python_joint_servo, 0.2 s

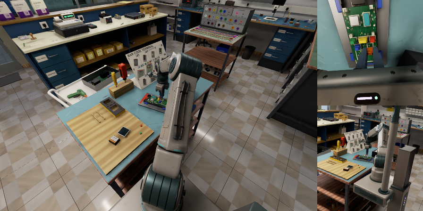R joints 62 50 28 79 -26 57 -50, 490 -431 78, 0 -1 -100, 38 -93 1, 12. Torso joints 550. Base. Camera -18 93 704, 51 -49 -70, -69 -72 0
arm.servo_j([1.083, 0.865, 0.496, 1.384, -0.453, 0.996, -0.878])
arm.gripper.move(0.012)
torso.move(0.550)
base.move(0.000, 0.000, 0.000)

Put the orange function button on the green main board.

arm.servo_j([1.094, 0.886, 0.514, 1.394, -0.483, 0.978, -0.858])
arm.gripper.move(0.010)
